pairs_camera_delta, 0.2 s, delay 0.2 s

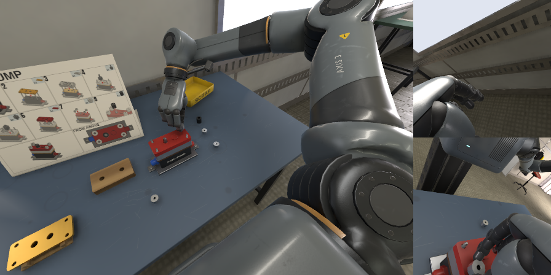R -87 -43 499, 0 67 75, -25 72 -65, 5, tips 15 31 123, 25 62 124, 6 44 69, -13 41 61. L -620 294 103, -1 67 74, 97 17 -14, 96, tips 17 13 122, 29 -106 123, 6 -107 125, -18 -107 121. Base. Camera 1284, 0 -67 -74

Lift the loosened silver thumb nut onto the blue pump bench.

R: position x=+1 y=+2 z=-2 rotation rx=+0.3 ry=-36.3 rz=-41.3 grip=-5 thumb thumb_x=+5 thumb_y=+21 thumb_z=-7 index index_x=-2 index_y=-23 index_z=-9 middle middle_x=+0 middle_y=+0 middle_z=-5 ring ring_x=+0 ring_y=+1 ring_z=-4 | L: position x=+0 y=+0 z=+0 rotation rx=+0.0 ry=+0.0 rz=+0.0 | base forward=+0 left=+0 turn_left=+0.0
